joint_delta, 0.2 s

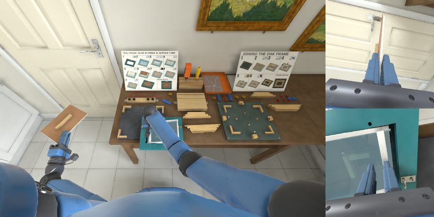R joints -34 25 66 0 -91 33, 501 67 38, 0 1 -100, -2 100 1, 20. L joints 67 -10 96 92 -62 -4, 414 502 179, 100 9 -1, -1 -1 -100, 10. Torso joints 711. Base. Head 0 55. Camera 102 0 856, 57 0 -82, 0 -100 0

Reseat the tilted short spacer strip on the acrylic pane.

R488485541490480512499 L501499500503498498490 B500500500 E499500
